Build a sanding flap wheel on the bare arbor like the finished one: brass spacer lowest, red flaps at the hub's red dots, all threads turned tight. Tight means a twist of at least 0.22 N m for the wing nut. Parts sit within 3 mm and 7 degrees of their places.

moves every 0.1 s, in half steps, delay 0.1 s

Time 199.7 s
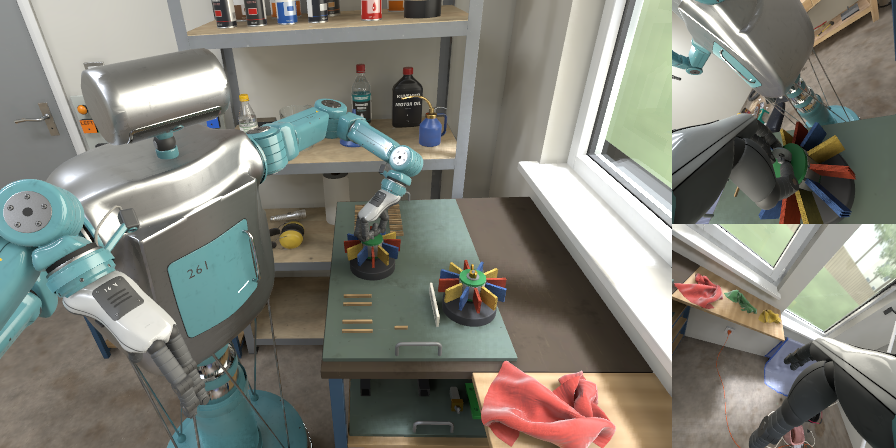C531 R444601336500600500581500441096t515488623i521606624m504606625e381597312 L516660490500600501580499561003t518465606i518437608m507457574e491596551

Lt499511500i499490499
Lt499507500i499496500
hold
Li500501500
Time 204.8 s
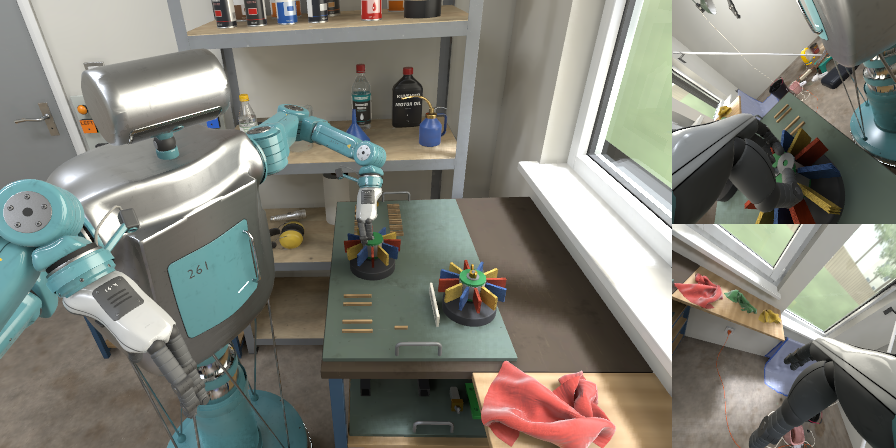C531 R444601336500600500581500441096t515488623i521606624m504606625e381597312 L511660491500600500508500600012t517473606i518435607m506456572e463601560

L500488500m500500497
L500482500t501497499i501504499m500500497
L500480500t501496498i501504498m500500497
L500480500501500504500t500498499m500500497
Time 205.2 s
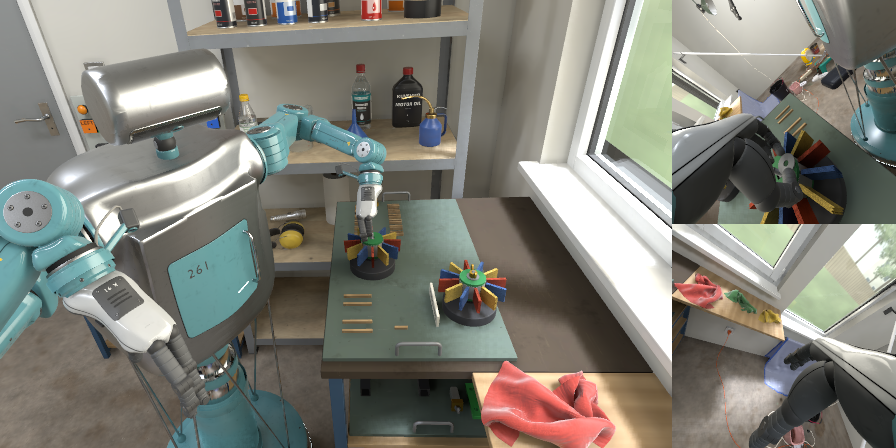C531 R444601336500600500581500441096t515488623i521606624m504606625e381597312 L511658491500600500508500600012t517473607i518435608m506456569e463600560

L502482499i500503499
L507488500501500504500m500499500
L512494499m500500501
L516498499e518504498
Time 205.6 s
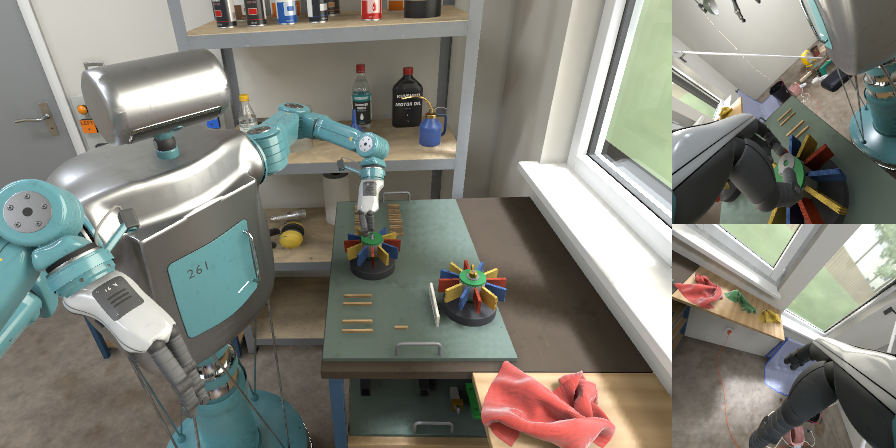C531 R444601336500600500581500441096t515488623i521606624m504606625e381597312 L512654491497600500508500600012t517473607i517435608m506456567e464599560

L521500498e519506496
L519500499
L512502499
L507500500
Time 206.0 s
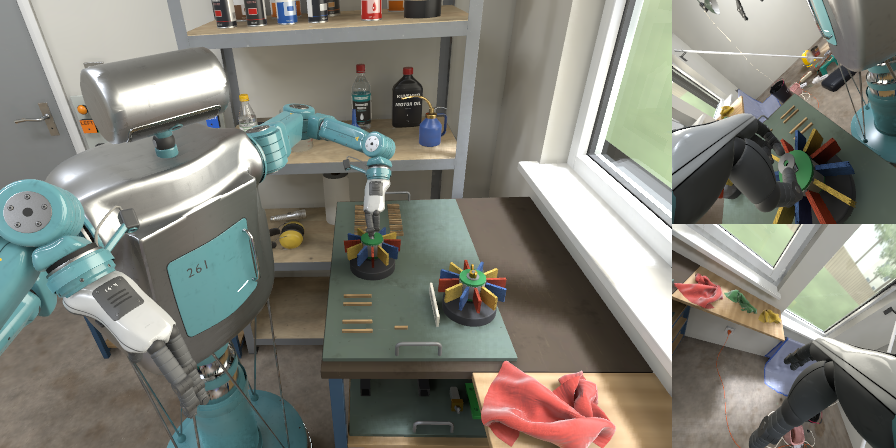C531 R444601336500600500581500441096t515488623i521606624m504606625e380597312 L516654490497600500508500600012t517473607i517435608m506456567e468600559

hold
hold
L502502499
hold
L500500500
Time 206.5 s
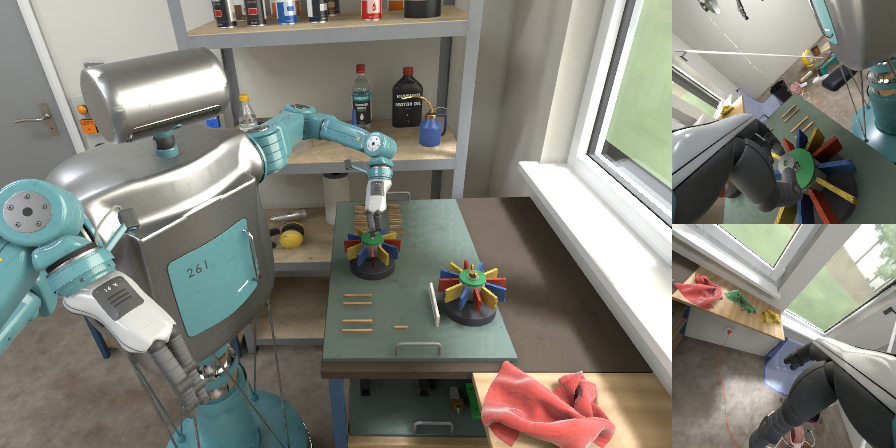C531 R444601336500600500581500441096t515488623i521606624m504606625e380597312 L516654490497600500508500600012t517473607i517435608m506456567e469600559

hold
hold
L497502499498500497500
L496504501498500494500
hold
